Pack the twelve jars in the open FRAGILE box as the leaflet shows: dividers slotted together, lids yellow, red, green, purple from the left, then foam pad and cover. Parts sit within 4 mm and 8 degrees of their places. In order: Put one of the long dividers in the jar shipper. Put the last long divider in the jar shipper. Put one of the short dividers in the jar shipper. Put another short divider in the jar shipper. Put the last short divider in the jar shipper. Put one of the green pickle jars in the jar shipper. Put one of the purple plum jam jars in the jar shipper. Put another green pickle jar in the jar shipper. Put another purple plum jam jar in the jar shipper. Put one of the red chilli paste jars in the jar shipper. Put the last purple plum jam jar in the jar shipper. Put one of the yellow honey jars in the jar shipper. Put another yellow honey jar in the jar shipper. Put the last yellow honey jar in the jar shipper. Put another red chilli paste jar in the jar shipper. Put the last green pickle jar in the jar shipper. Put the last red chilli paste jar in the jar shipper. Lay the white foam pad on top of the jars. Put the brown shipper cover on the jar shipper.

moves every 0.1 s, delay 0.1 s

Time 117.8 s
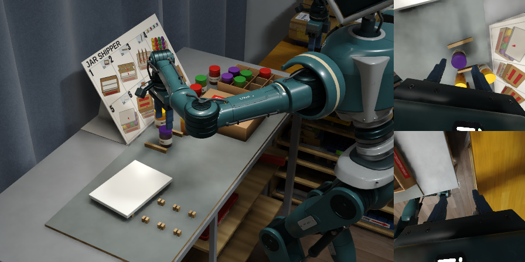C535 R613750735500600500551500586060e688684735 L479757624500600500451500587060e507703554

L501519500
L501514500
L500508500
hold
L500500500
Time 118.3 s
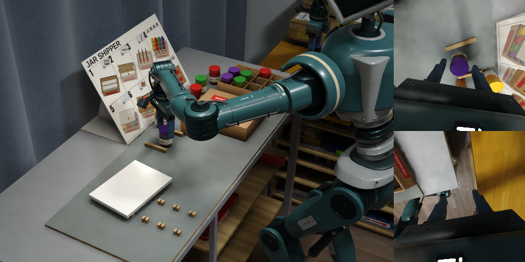C535 R613750735500600500551500586060e688684735 L479764624500600500451500587060e507705554

L500500500500500500477
hold
L500500500
hold
hold
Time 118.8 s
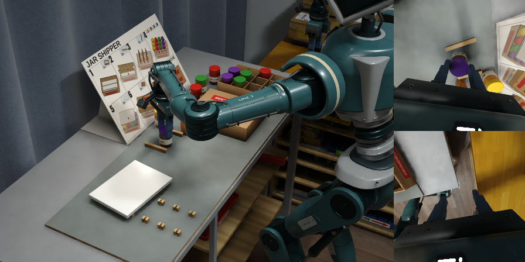C535 R613750735500600500551500586060e688684735 L479764624500600500451500587042e507705554

hold
L500498500
L500490500
L500479500
L501468501
L502460503
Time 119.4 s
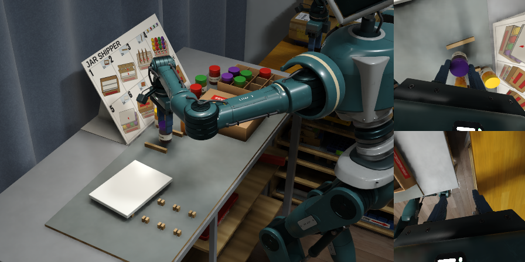C535 R613750735500600500551500586060e688684735 L479756624500600500451500587041e507703553

L506458510
L513462519
Re499500500 L520473530e491492525
L525485538e490494532
L528494543e491497536
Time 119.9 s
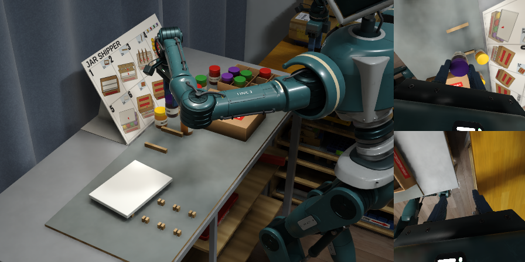C535 R613750735500600500551500586060e688684735 L487739636500600500451500587041e503699564

L530498545e492499539
L531500546e494500542
L530500545e497499543
L530500545e499499543
L530499545e502499544
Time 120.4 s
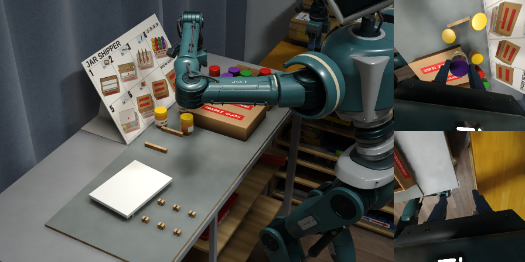C535 R613750735500600500551500586060e688684735 L503739661500600500451500587041e500699587

L530499545e505499545
Re500499499 L529500545e508497546
L530500545
L530499545
L530499545
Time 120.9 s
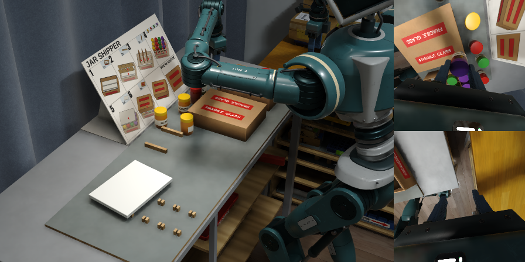C535 R613750735500600500551500586060e688683735 L519739685500600500451500587041e505698613

L530500545
L530499545
L530499544501500499500e529494542
L530500544e533493541
Re500504501 L528501543
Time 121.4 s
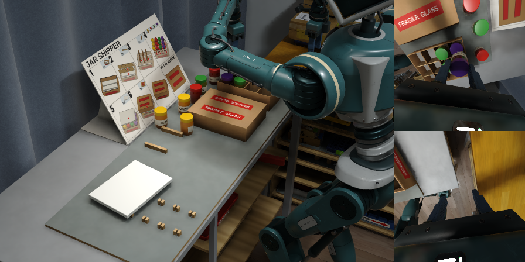C535 R613750735500600500551500586060e687683735 L536739710501600500451500587041e521695637

L524507538
L519514530
L510518516
L503517505
L499511500
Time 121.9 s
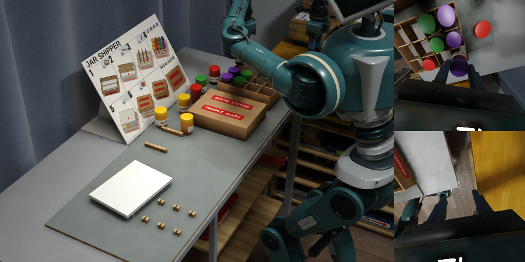C535 R613750735500600500551500586060e688684735 L544745722500600500451500587041e533698648

hold
L500500500
hold
L500500500
L500504500499500500500
L500509500
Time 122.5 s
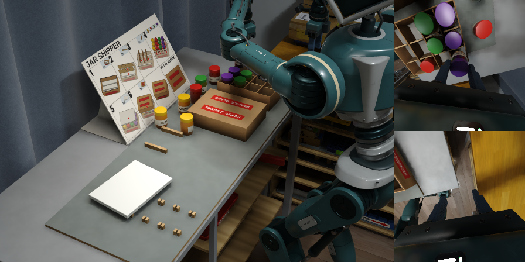C535 R613750735500600500551500586060e688684735 L544747722500600500451500587041e533699648

L500514500
L500516500500500501500
L500519499
L500521500
L499517500
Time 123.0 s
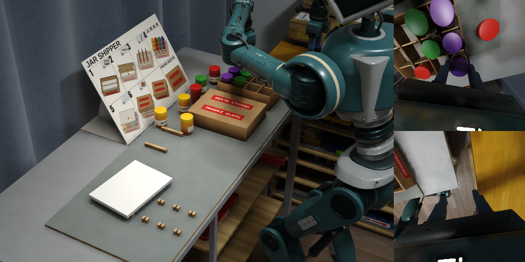C535 R613750735500600500551500586060e688684735 L544757722499600500451500587041e533704648

L500512500500500500510
L500506500500500500506
hold
hold
L500498500
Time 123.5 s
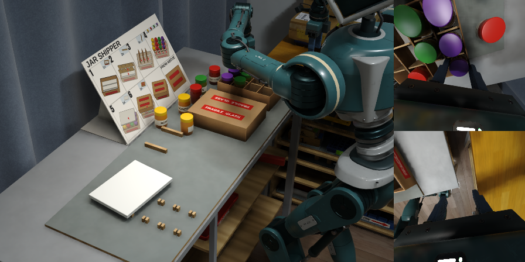C535 R613750735500600500551500586060e688684735 L544760722499600500451500587047e533706648

L500490500
L499480499e498487500
L494469493e490482493
L485464485500500500503e482482487
L474474474e471489476
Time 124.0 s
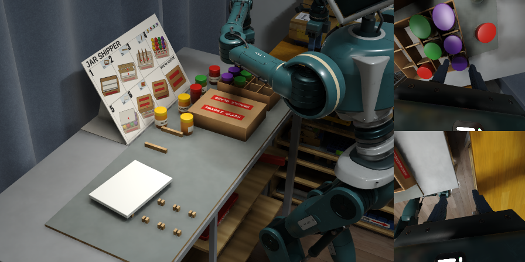C535 R613750735500600500551500586060e688684735 L541748719499600500451500587048e529699645

L466489466500500500503e464497466
L462500462e464502461
L462503462
L462505462
L462504462500500500503
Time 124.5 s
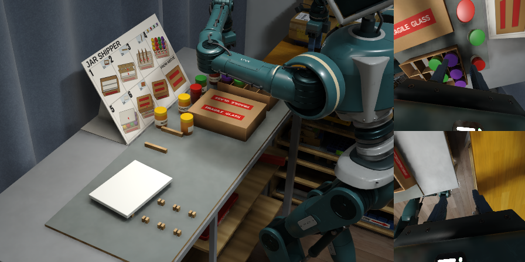C535 R613750735500600500551500586060e688684735 L521746699499600500451500587051e512700625

L462504462
L462505462
L462505462e485500460
L462505462
L462504462
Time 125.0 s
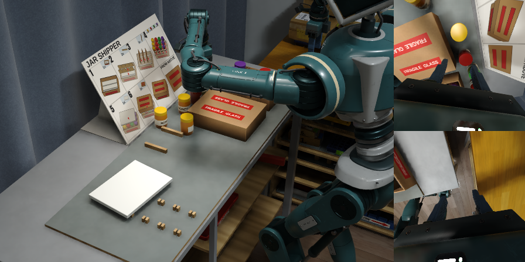C535 R613750735500600500551500586060e688685735 L501749679500600500451499587054e502701604

L462505462500500500504
L462504462
L462504462
L464505464e498498473
L468504467
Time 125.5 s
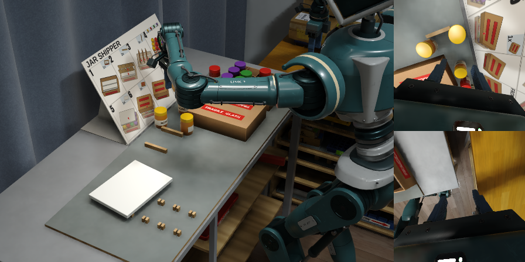C535 R613750735500600500551500586060e688685735 L481751658500600501451500587058e500703585

L475502475
L484502484
L492501492
hold
L500500500
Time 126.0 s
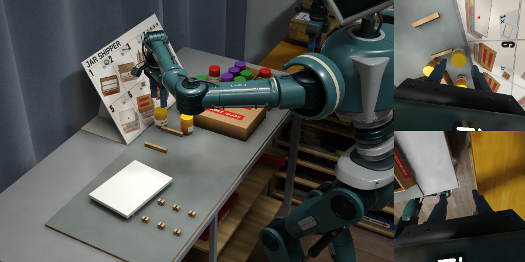C535 R613750735500600500551500586060e688685735 L473752650500600500451500587058e500703580

hold
L500502500
L501508501
L502515501
L503520502
L502521501
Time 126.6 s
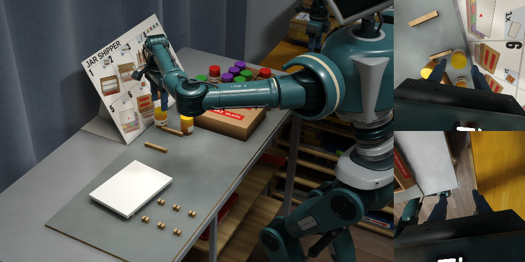C535 R613750735500600500551500586060e688685735 L474758651500600500451500587058e500705580

L501518500
L500515500
L499508500
L500503500
hold
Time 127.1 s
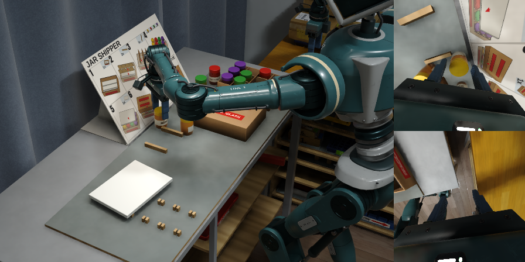C535 R613750735500600500551500586060e688685735 L474764651500600500451500587058e500707580

L500500500500500500478
hold
hold
hold
hold
hold
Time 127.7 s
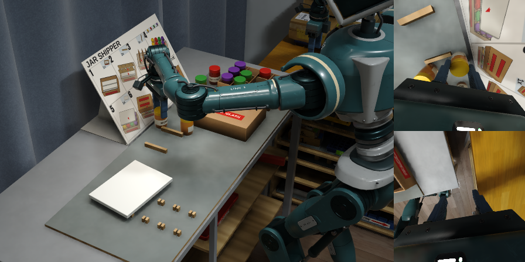C535 R613750735500600500551500586060e688685735 L474764651500600500451500587041e500707580

L500498500
L500489500
L500478500
L501466501e499484501
L504457502500501500500
L514457506500502500500
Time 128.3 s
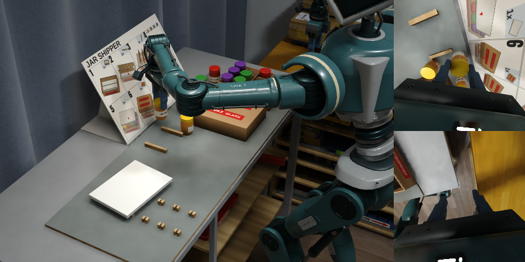C535 R613750735500600500551500586060e688684735 L475750651500600501451499587041e500702580

L525462512500504500500
L536475519499505500500
L545488523499506500500
L550496525500507499500
L550499525500508499500e501499520
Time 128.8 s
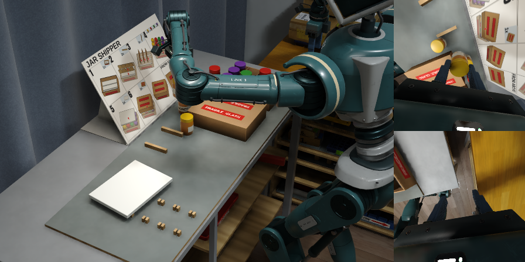C535 R613750735500600500551500586060e688684735 L495739661500600500460500592041e500698588

L551500525500508499500e502498524
L551500526500507500500e504497529
Re499502500 L551500526500507500500
L551498526500507500500
L550499525500508499500
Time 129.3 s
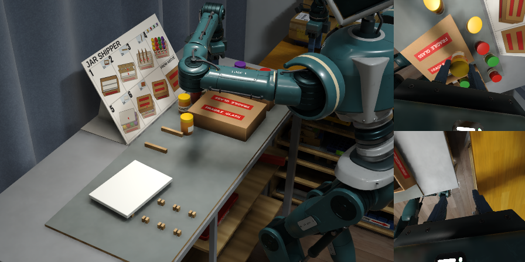C535 R613750735500600500551500586060e688684735 L522738675499600500473500596041e503696604

L550501525500508499500
L551499526501507500500
L551499526501507500500
L550499525500507500500
L551500525500508499500
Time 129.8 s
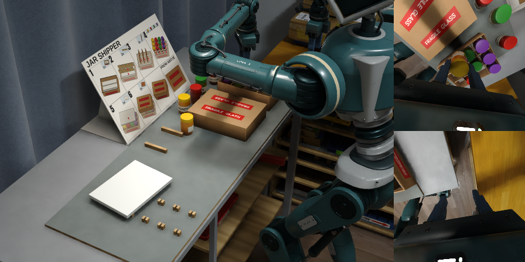C535 R613750735500600500551500586060e688684735 L550739689500600500487500599041e512696626

L550500525500508499500
L550500525500507500500
L546505523501506500500
L539512519501506500500e527502525
L523518511e516505514
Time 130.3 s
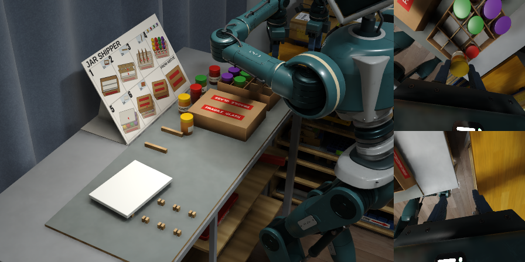C535 R613750735500600500551500586060e688684735 L575741702500600500500500600041e528697644

L508518505
L501512501
hold
hold
hold
L499504499
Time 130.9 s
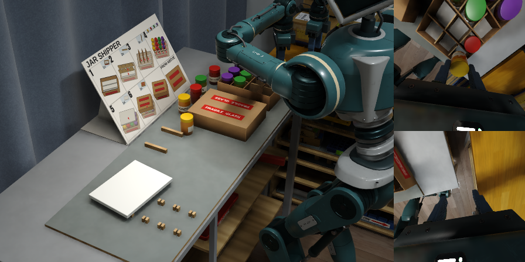C535 R613750735500600500551500586060e688684735 L577747703500600500501500600041e529699645

L499509499
L499514499
L499516500
L500519500
L500521500
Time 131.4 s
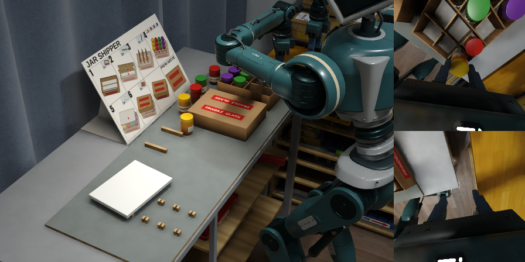C535 R613750735500600500551500586060e688684735 L577753703500600500501500600041e529703645

L500518500
L500513500500500500510
L500506500500500500506
hold
hold
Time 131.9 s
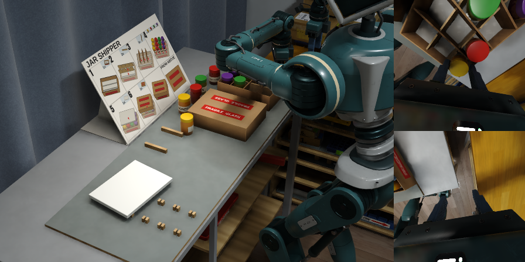C535 R613750735500600500551500586060e688684735 L577760703500600500501500600047e529706645

L500498500
L500490500
L498479499
L492469494500499500500
L483465487500497500503e484480488
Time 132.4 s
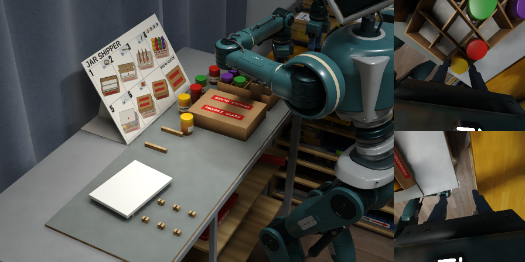C535 R613750735500600500551500586060e688684735 L576754702500600500501500600047e527702644

L471475478500494500500e474485475
L461489471500493500504
L457499468500492500500
L456503468500492500500
L456506467499492500500
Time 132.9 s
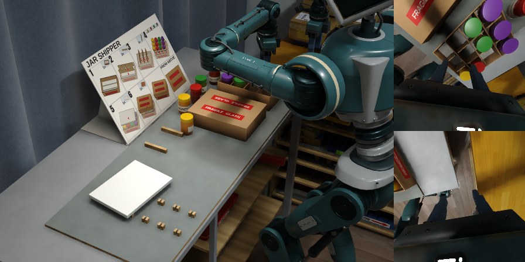C535 R613750735500600500551500586060e688685735 L558746688500600501489499599052e512700626

L456505467499492500500
L456504467499492500500e480499454
L456505467500492500504
L456505467500492500500
L457505467499492500500
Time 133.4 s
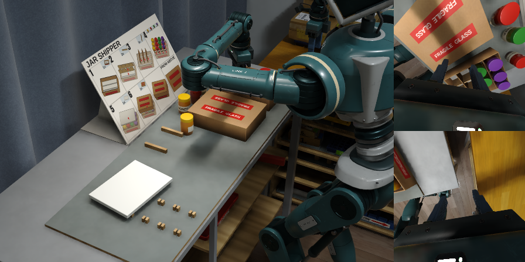C535 R613750735500600500551500586060e688685735 L534748670500600501474499596056e501701599

L457504468499493501500
L456504468500493501503
L456504467500492500500
L456505467500492500500e502497459
Re500497500 L458505469499492500500
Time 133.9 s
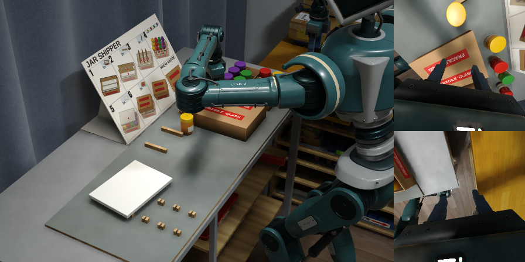C535 R613750735500600500551500586060e688685735 L511751652500600501460500592059e501702576

L462503472499493500500
L472503479500495500500
L482503486500496501500
L491501493
hold
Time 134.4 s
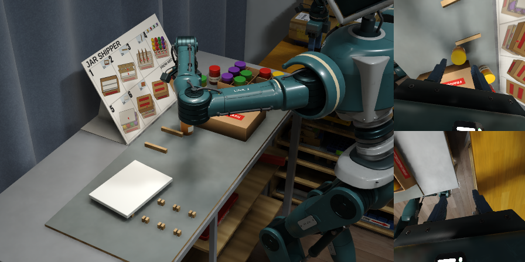C535 R613750735500600500551500586060e688684735 L495752641500600500451500587059e502702566

hold
hold
L501507500
L502515500
L502520500
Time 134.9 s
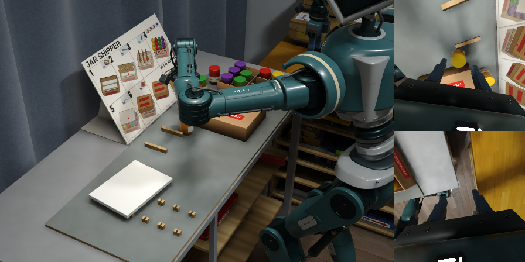C535 R613750735500600500551500586060e688684735 L495755641500600500451500587059e502702566

L501521501
L501518501
L501514500
L500508500
hold
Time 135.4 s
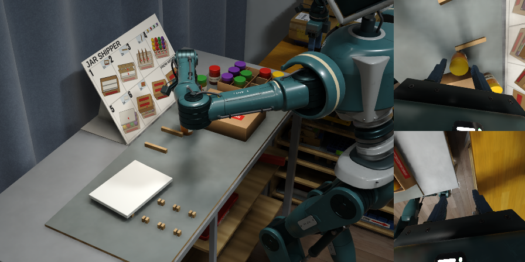C535 R613750735500600500551500586060e688684735 L496764641500600500451500587059e503705566

hold
L500500500500500500478
hold
hold
hold
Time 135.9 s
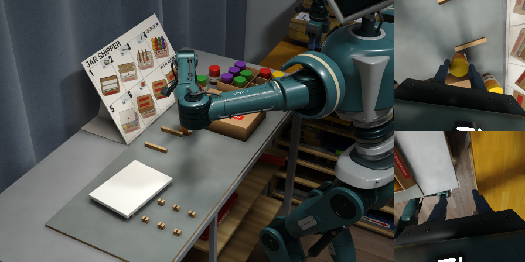C535 R613750735500600500551500586060e688684735 L496764641500600500451500587042e503705566

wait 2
L500498500
L500490500
L500479500
L500468500
L502460501
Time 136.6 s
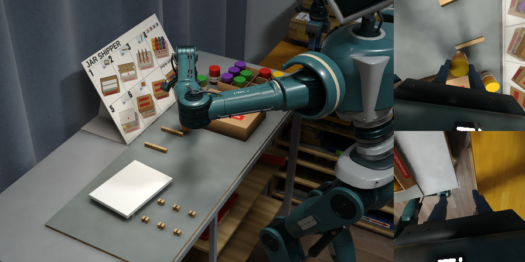C535 R613750735500600500551500586060e688684735 L496756641500600500451500587041e502703566

L512463508
L524473516
L535486524
L541495529
L544499530500500499500e496497536
